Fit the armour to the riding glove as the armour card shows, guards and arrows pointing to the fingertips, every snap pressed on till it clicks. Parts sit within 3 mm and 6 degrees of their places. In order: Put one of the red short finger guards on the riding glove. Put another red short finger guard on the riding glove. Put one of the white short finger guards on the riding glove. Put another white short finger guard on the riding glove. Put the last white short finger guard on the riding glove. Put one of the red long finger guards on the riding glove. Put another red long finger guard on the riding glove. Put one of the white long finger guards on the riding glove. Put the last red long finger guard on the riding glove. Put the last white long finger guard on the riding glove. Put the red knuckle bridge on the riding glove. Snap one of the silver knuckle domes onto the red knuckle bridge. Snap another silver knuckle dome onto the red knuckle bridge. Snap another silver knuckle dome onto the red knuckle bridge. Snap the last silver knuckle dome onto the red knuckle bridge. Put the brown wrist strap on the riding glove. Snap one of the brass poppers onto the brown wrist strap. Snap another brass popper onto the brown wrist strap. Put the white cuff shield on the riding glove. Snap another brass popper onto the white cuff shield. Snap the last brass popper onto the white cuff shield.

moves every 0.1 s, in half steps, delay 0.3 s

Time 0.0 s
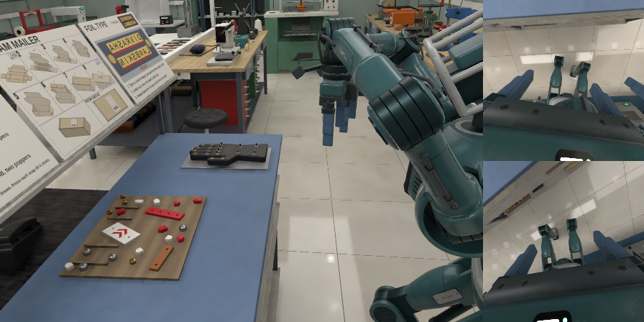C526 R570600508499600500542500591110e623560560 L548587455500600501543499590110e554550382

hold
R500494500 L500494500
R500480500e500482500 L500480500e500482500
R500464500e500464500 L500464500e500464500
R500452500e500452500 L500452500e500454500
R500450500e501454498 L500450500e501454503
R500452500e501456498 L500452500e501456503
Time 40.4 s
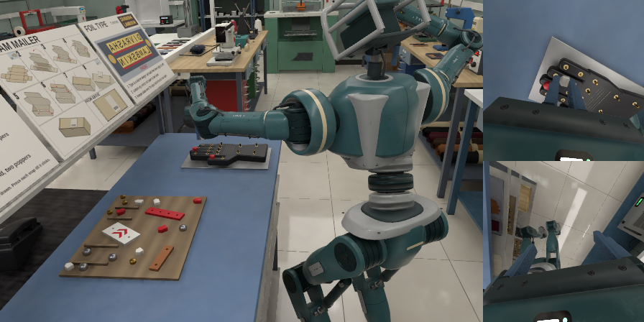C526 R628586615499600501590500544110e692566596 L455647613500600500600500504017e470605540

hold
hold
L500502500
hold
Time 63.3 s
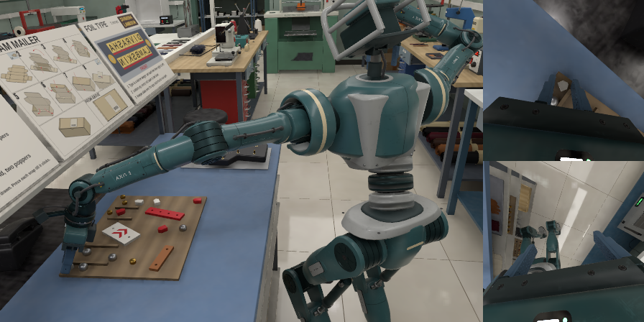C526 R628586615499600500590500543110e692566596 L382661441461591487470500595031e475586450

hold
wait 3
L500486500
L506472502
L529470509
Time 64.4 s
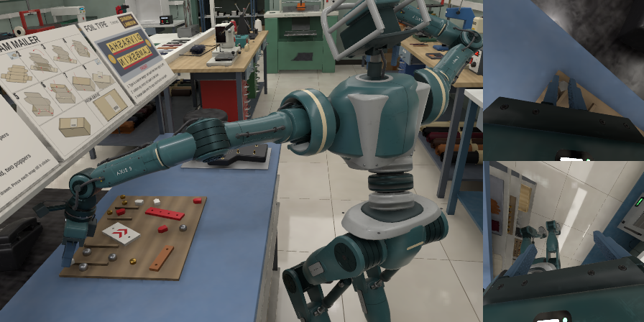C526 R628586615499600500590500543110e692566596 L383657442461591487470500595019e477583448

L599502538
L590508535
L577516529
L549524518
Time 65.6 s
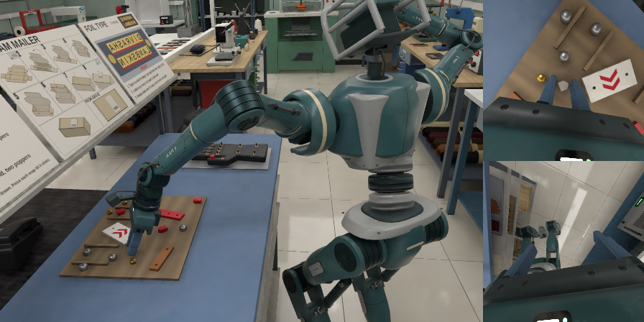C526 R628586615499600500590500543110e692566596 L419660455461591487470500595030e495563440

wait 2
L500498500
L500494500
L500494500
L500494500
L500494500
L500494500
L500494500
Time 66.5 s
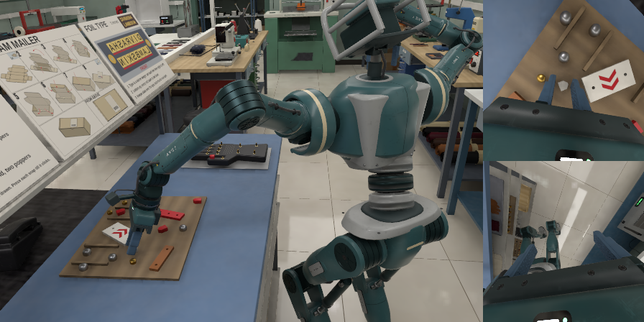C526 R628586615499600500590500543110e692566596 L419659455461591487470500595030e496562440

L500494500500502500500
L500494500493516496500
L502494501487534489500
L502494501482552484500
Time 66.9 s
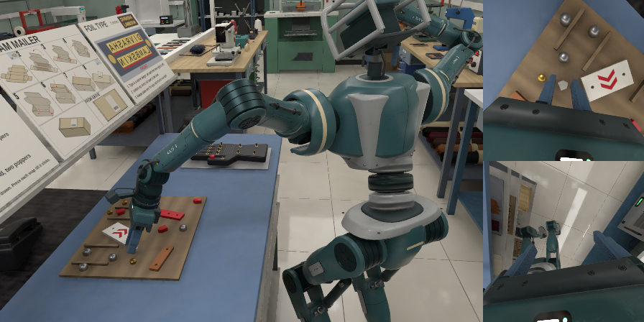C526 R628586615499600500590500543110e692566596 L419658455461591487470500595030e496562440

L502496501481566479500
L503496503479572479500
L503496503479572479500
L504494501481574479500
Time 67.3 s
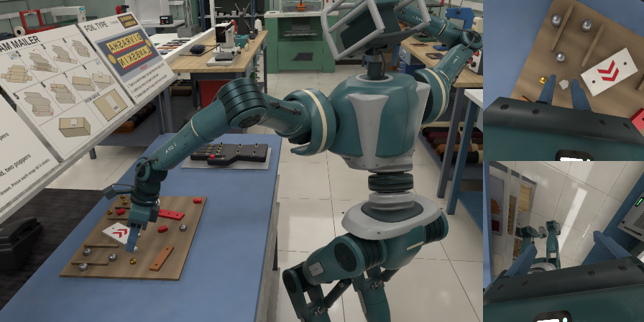C526 R628586615499600500590500543110e692566596 L419657455464592488492509599030e496562440

L502494501483574480500
L502496501485574481500
L504496501487574481500
L504496501489576482500
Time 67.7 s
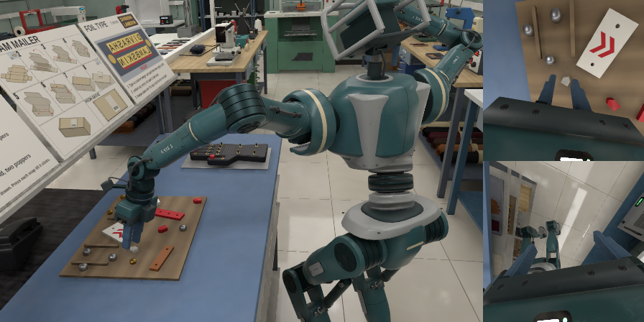C526 R628586615499600500590500543110e692566596 L420656455473596491544521587030e496564439

L502494501488576484500
L499496502490576484500
L499498502493576483500
L499502502497576484500
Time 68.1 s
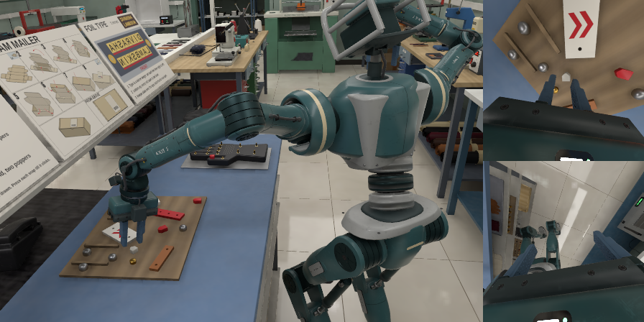C526 R628586615499600500590500543110e692566596 L420655455481598494585519550030e495568437

L501504503497576484500
L504504501499576485500
L504504501500576485500
L503504499501562490500
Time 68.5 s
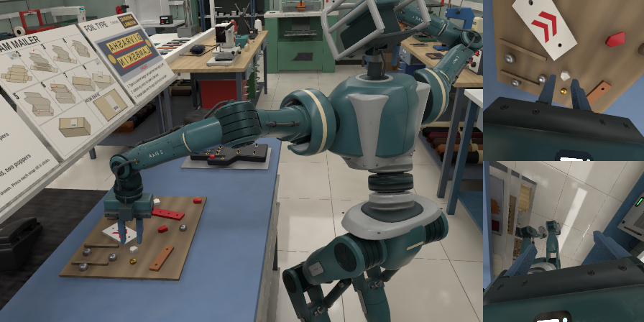C526 R628586615499600500590500543110e692566596 L420654456490599497599510497030e493572437

L501504503502546494500
L500502500501526496500
L500500500501510498500
hold
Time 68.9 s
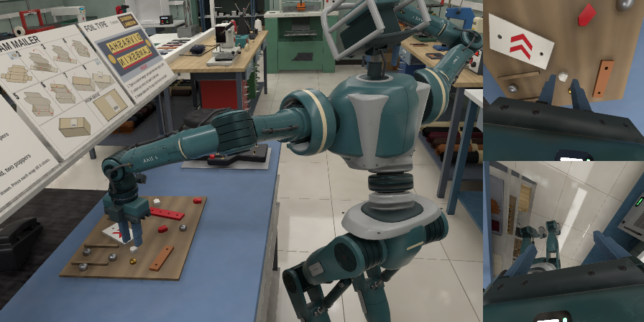C526 R628586615499600500590500543110e692566596 L421655456498600500585501448030e491576437

hold
hold
L497506497
L495512496
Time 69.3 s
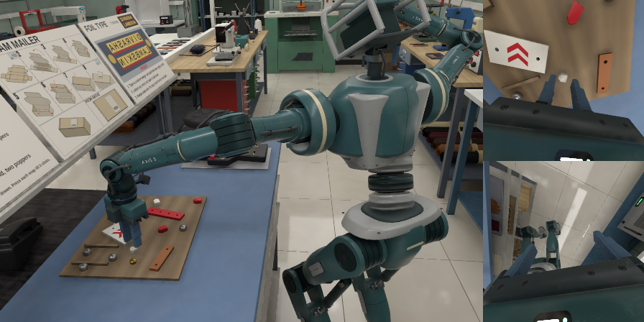C526 R628586615499600500590500543110e692566596 L421655456500600500579500438030e490577437

L496520499
L497524501
L500522500
L501516498
L500510500
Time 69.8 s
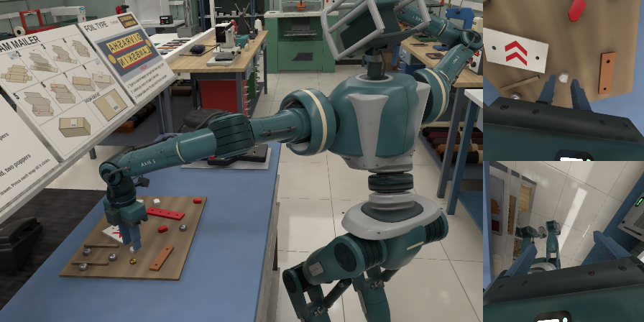C526 R628586615499600500590500543110e692566596 L420658456500600500579500438030e490578438

hold
hold
L500500500500500500479
hold
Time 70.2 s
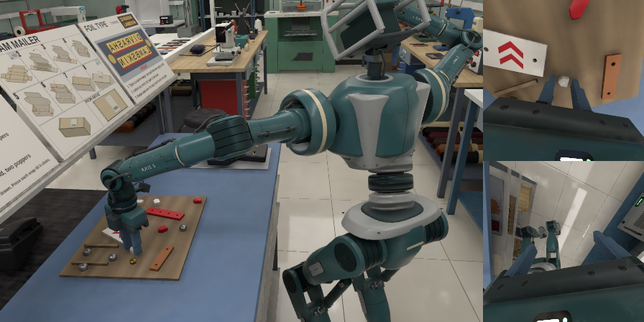C526 R628586615499600500590500543110e692566596 L420661456500600500579500438030e489579438

hold
hold
hold
hold
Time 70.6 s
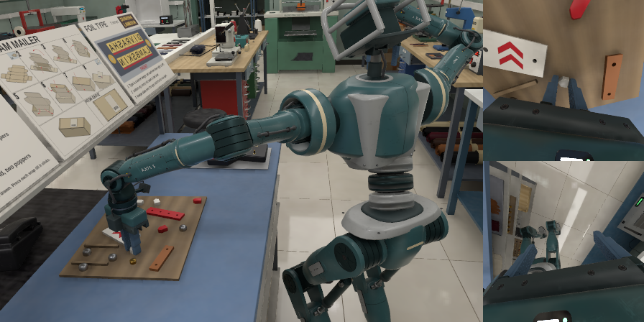C526 R628586615499600500590500543110e692566596 L420662456500600500579500438021e489579438

L500486500
L499470502
L503450516498496499500
L507440536498494499500
L514448567500492500500
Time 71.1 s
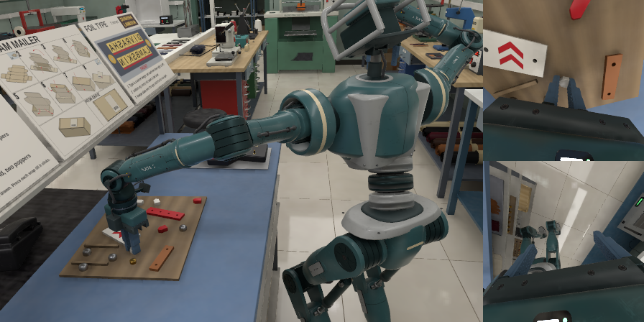C526 R628586615499600500590500543110e692566596 L420661456500600500579500438017e489579438

L520466596500490500500
L523484619500488500500
L526496628500488500500
L528502631502488501500
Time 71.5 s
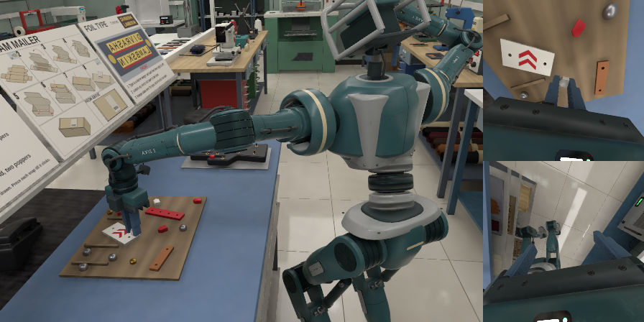C526 R628586615499600501590500543110e692566596 L422650463500600499581500441017e490575438

L527502632502488501500
L527502632500488500500
L526502630500490500500
L526502630502488501500
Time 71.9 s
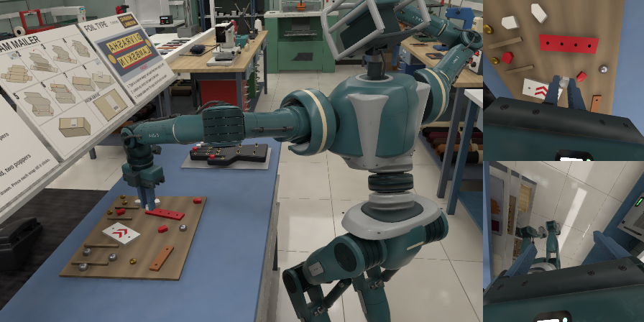C526 R628586615499600501590500543110e692566596 L427648489500600499586500448017e484574443

L527500632502488501500
L527500632500488500500
L525502632500488500500
L526502630500488500500
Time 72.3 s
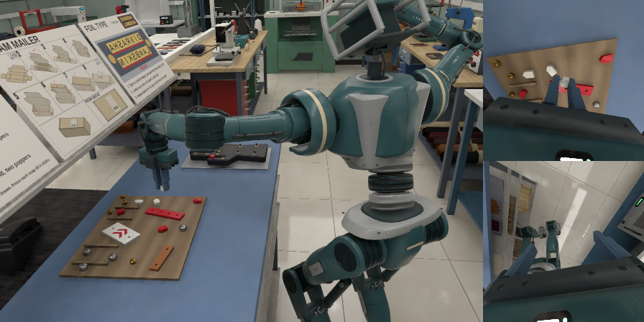C526 R628586615499600501590500543110e692566596 L433648516500600500590500456017e473581454

L528502631502488501500e464572612
L527500632502488501500e476562622
L528498631501490503500e487550628
L528502624499490502500e499542623
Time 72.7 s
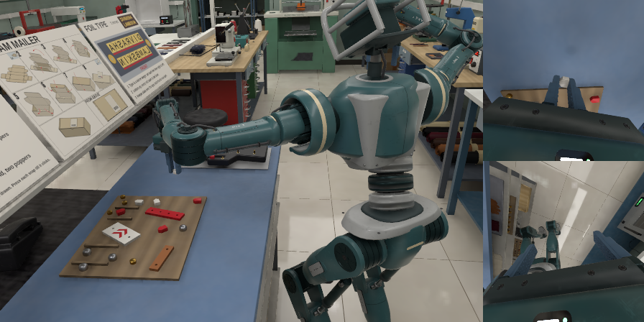C526 R628586615499600501590500543110e692566596 L439648544500600499593499464017e462598473

L524502615499488502500e507528616
L520502601502488501500e512516600
L519502586502488501500e515508585
L514502567502490501500e515504566
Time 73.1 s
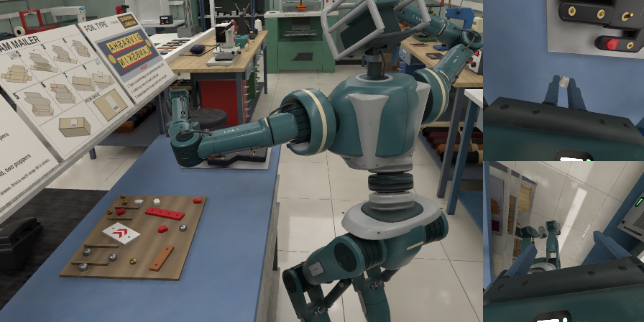C526 R628586615499600501590500544110e692566596 L445648571500600499596500471017e458609499

L511504552500490500500e513500550
L506508533500490500500
L504510520
L501508509502496501500
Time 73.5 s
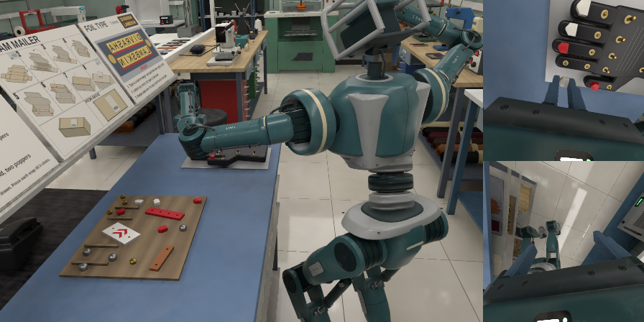C526 R628586615499600501590500543110e692566596 L449648589500600500598500480017e461611518

L499506502
L501504498
L500504500
L500502500
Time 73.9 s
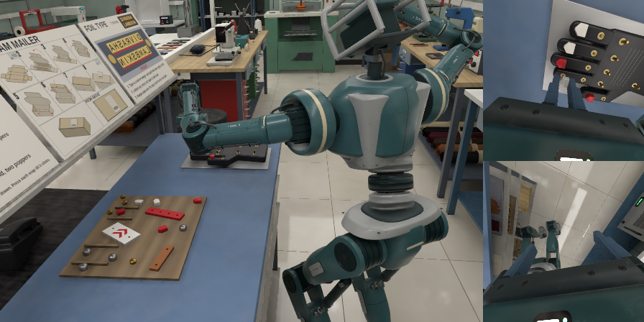C526 R628586615499600500590500543110e692566596 L450650595500600500599500485017e463612523

hold
hold
L500504500
L498510499
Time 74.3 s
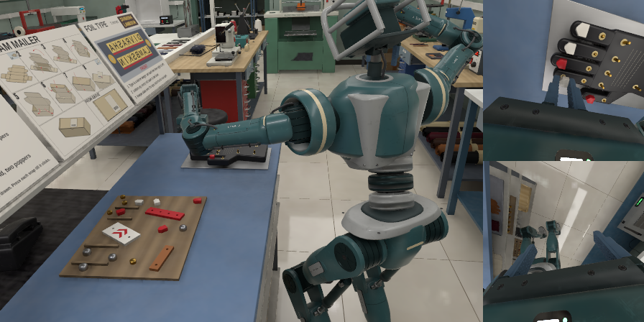C526 R628586615499600500590500543110e692566596 L450651595500600500599500485017e463612522

L498512499
L500512500
L500512500
L500512500
L500508500
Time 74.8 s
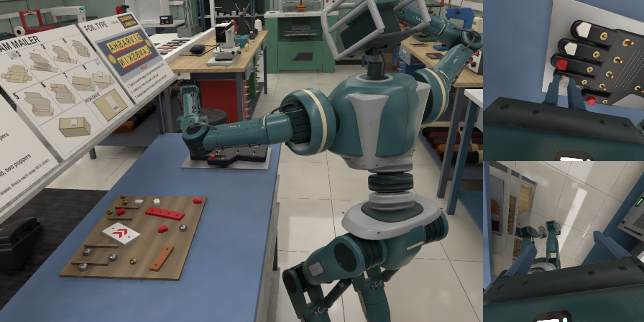C526 R628586615499600500590500543110e692566596 L449652595500600500599500485017e463613522

L500504500
L500502500
hold
hold
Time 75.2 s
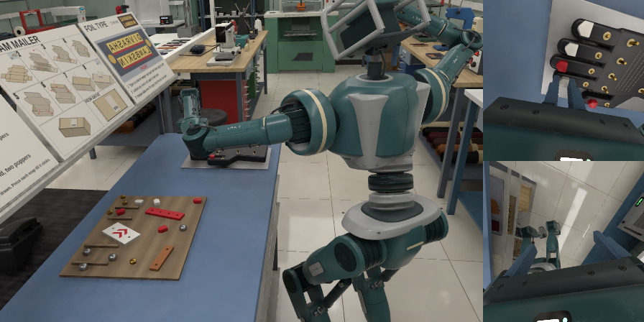C526 R628586615499600500590500543110e692566596 L449654594500600500599500485017e463614522

L500510500
L500518500
L500524500
L500528500
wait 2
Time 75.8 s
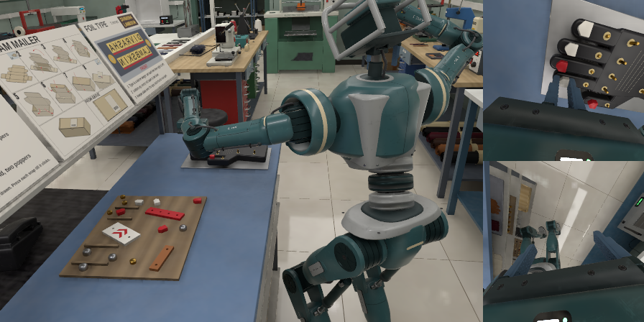C526 R629586615499600501590501544110e692566596 L449655594500600501599500485017e463614522

L502512501
L502498501
L502494501
hold
hold
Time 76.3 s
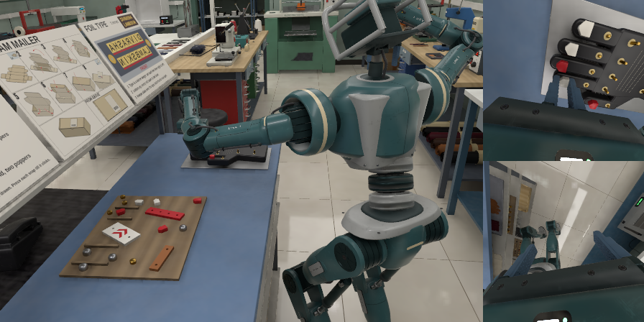C526 R628586615499600501590501543110e692566596 L449655594500600501599500485017e463614522

hold
L500500500
hold
hold
hold
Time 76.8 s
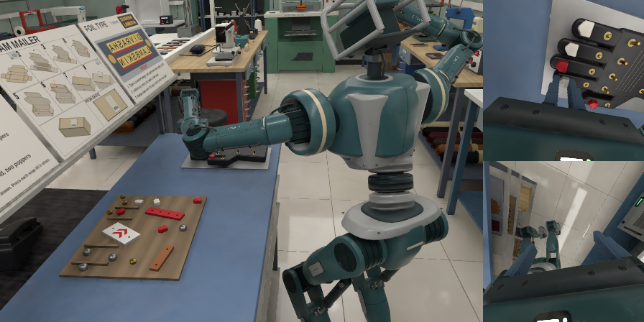C526 R628586615499600500590500543110e692566596 L449655594500600500599500485017e463614522

L500500500500500500510
L500500500500500500506
L500498500
L501486498
L501472498
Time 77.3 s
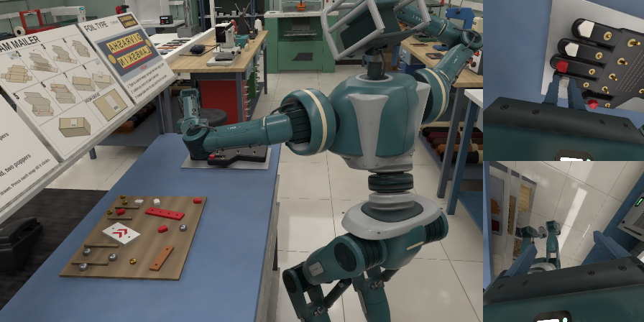C526 R628586615499600501590500543110e692566596 L449655594500600500599500485017e463614522

L488466477499506502500
L471472447496512505500
L456484419494518506500
L449494402494522506500
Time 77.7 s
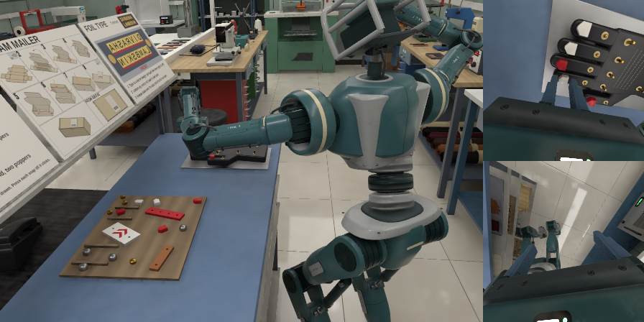C526 R628586615499600500590500543110e692566596 L449652594500600500599500485023e463613522

L445498396494524506500
L445498396492526506500
L444498398492526506500
L444500398492526506500
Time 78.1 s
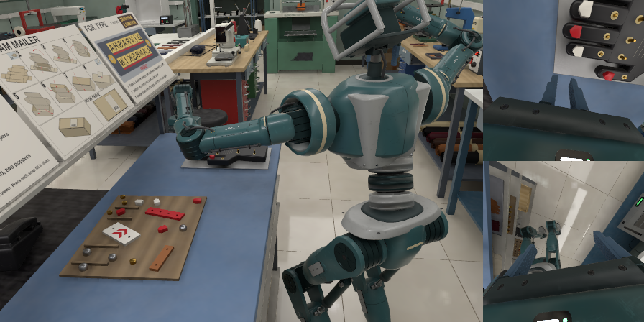C526 R628586615499600500590500543110e692566596 L441648579496600498596504473023e459610509

L444500398492524506500
L445498396490524505500
L445498396490524505500
L444500398490524505500
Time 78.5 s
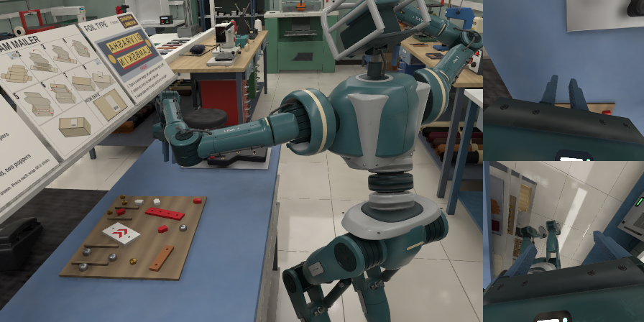C526 R628586615499600500590501543110e692566596 L430648558490599494589506456023e458606491

L443500396490526505500
L445498396490526505500
L445498396490524505500
L446500399490524505500
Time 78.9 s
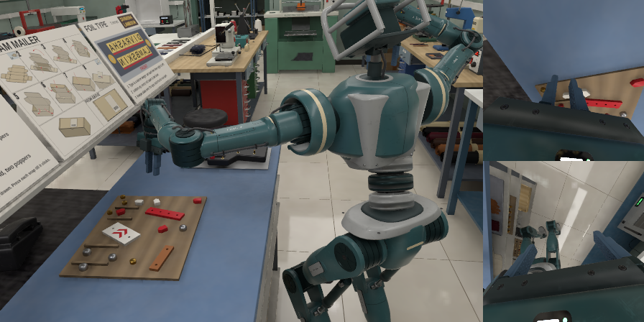C526 R628586615499600500590501543110e692566596 L418647536484598489580506440023e461599475

L453510410488524505500
L464522423488524505500e518480470
L475530452490520505500e509494484
L483532476492516504500
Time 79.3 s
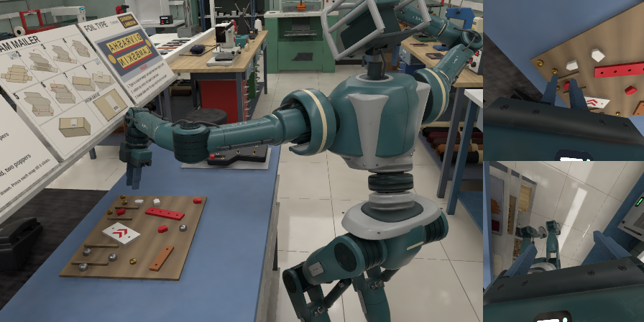C526 R628586615499600500590500543110e692566596 L406647515478597486567504426023e465591464

L492526493
L498516499498504499500
hold
hold
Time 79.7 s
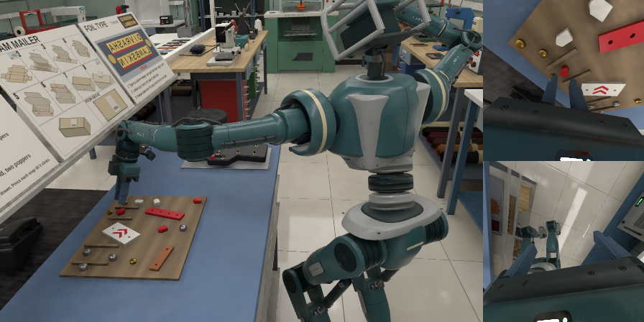C526 R628586615499600500590500543110e692566596 L400653504473595483556501417023e468589460

L500500500
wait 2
L500502500
L500506500
L502510501501500498500
L502512501
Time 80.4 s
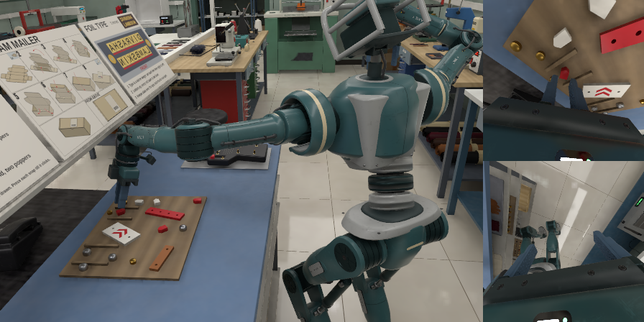C526 R628586615499600500590500543110e692566596 L400655503473595482554500416023e467589461

L499512497
L497512497
L497512497
L496512499
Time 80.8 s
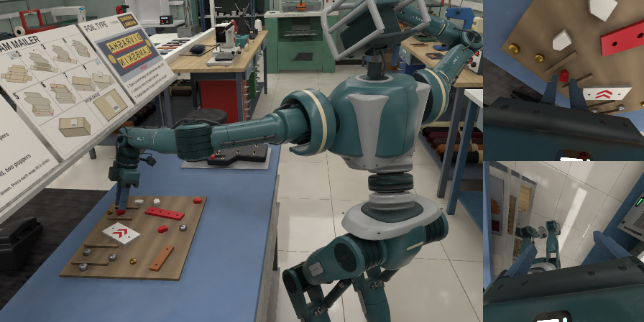C526 R628586615499600500590500543110e692566596 L400657503473595483554500416023e467589461

L496510499
L496510499
L497510497
L497512497
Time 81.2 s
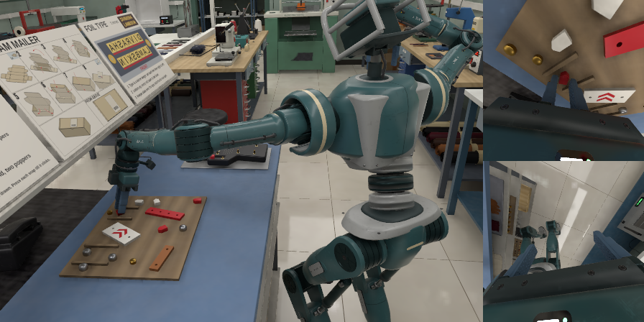C526 R628586615499600500590500543110e692566596 L399660503473595483554500416023e467590461

hold
L500500500
hold
hold
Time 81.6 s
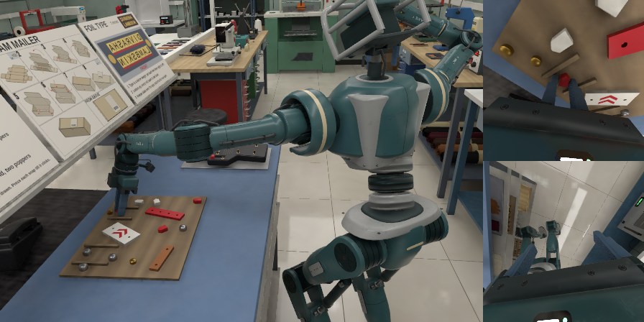C526 R628586615499600500590501543110e692566596 L399661502473595483554500416023e466590462

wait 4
L502498501
L502498501500500500485
hold
L500498500
hold
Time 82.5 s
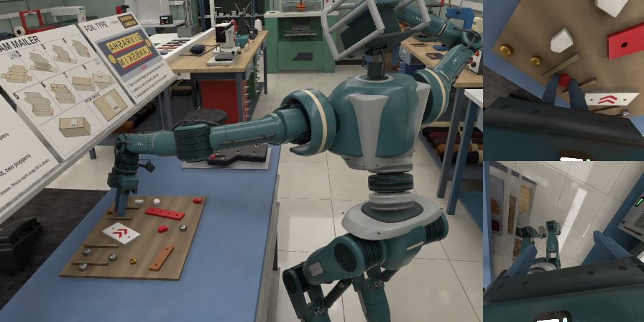C526 R628586615499600500590500543110e692566596 L399661503473595483554500416023e467590462

hold
hold
L500488500
L504472501502498501500
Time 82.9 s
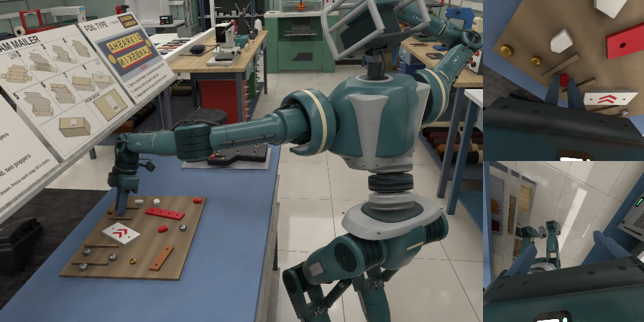C526 R628586615499600500590500543110e692566596 L399661503473595483554500416016e467590462

L515452511506486500500
L529442526509470497500
L539450554514452496500
L548468580516440495500
L558486596514436494500
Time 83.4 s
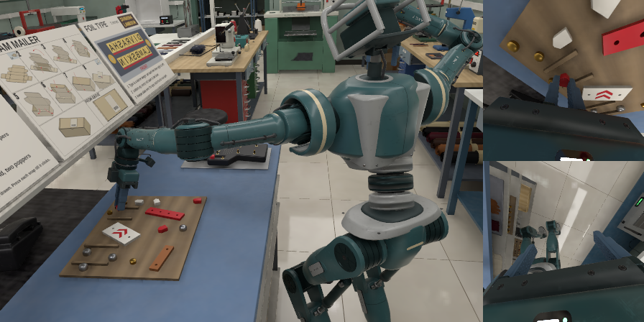C526 R628586615499600500590500543110e692566596 L400656503474595483557502418016e467589460

L567496605513436493500
L571500607510436495500
L573502607510434495500
L573502607508434494500
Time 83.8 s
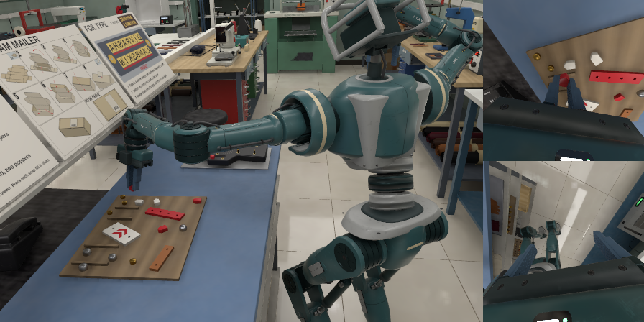C526 R628586615499600500590500543110e692566596 L410648518484598485585506447016e464593466

L575502608507432492500
L573500607504432493500e489530580
L574502605502434492500
L573500607502434492500
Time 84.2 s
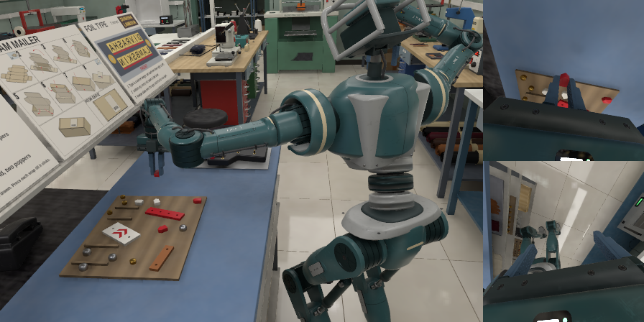C526 R628586615499600501590500543110e692566596 L426648540495599487600504491016e460602480

L572502605501432492500e502514587
L569500600497432491500e505500583
L565500594497434491500e509498578
L557500583494434492500e513504571
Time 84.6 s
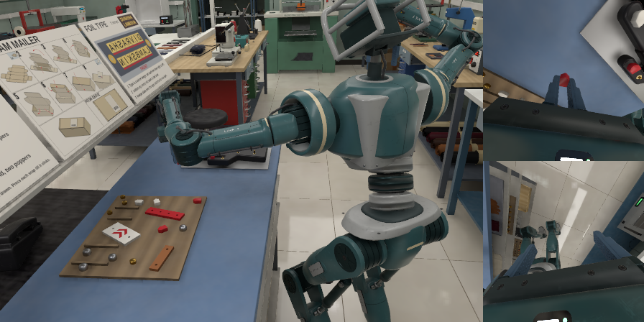C526 R628586615499600500590500543110e692566596 L441648563507599490592498538016e458608498

L549502570492434491500e514506561
L539502554490434491500
L531504541488438490500
L521506528490448491500
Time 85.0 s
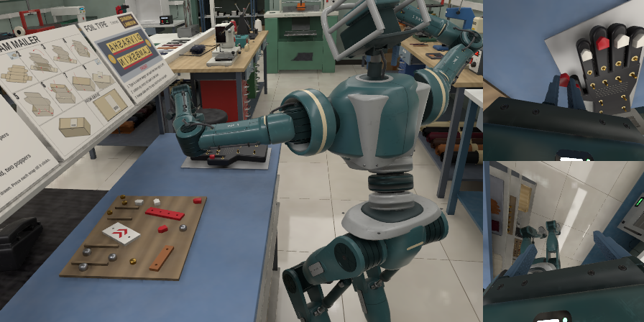C526 R628586615499600501590500544110e692566596 L453648580517598492568494573016e460609514

L512508516492462493500
L506508506495478496500
L503506503
L500504500500498500500
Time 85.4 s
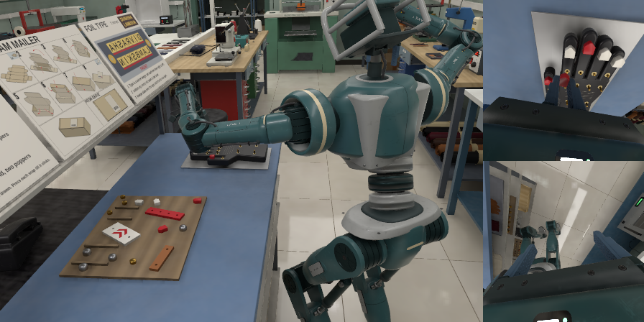C526 R628586615499600500590500543110e692566596 L461648592528596494525498597016e463610523

hold
hold
hold
hold
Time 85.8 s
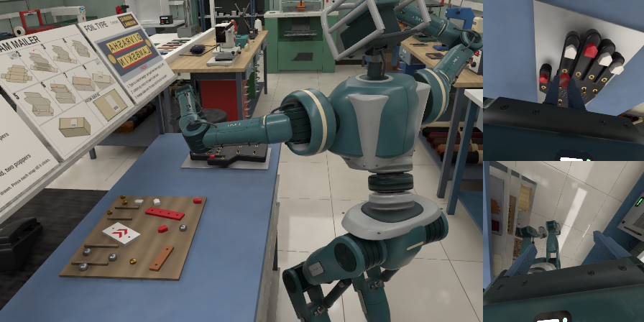C526 R628586615499600500590500543110e692566596 L462650593531595495515500599016e463611523

L498506499
L498510499500498500500
L498512499
L500512500
L500512500
L500512500
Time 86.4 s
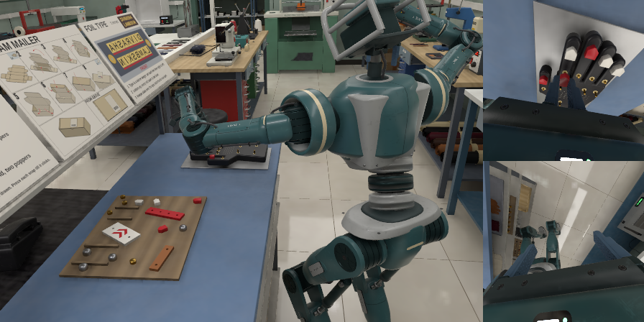C526 R628586615499600500590500543110e692566596 L462651593531595495515500599016e463611523

L500508500
L500506500
hold
hold
